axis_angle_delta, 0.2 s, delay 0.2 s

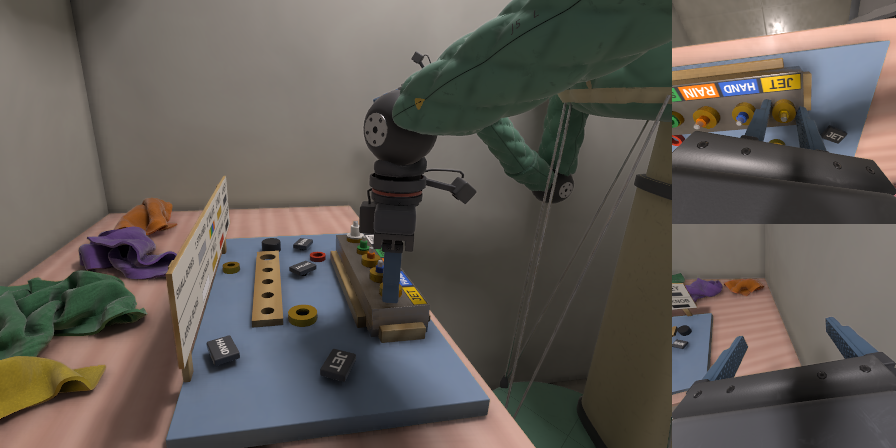R 595 -126 300, 93 -6 -37, 7 -94 34, 110. L 557 468 83, 0 0 -100, 5 100 0, 36. Camera 577 941 322, 11 -94 -31, -99 -12 1

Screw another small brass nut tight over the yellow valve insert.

right position: 0.0 0.0 0.0
left position: 0.1 0.0 0.1; rotation: 0.01 0.01 1.00 51.5
